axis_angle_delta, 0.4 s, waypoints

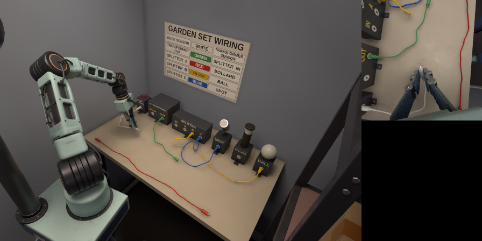R 524 161 81, 4 -26 -97, -99 -16 0, 13. Base. Camera -257 -420 857, 74 29 -60, 40 -91 6

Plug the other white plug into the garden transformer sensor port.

position: 5.1 1.0 0.0; rotation: 0.00 -0.01 1.00 25.6; gripper: 0.0
base: 0.0 0.0 0.0
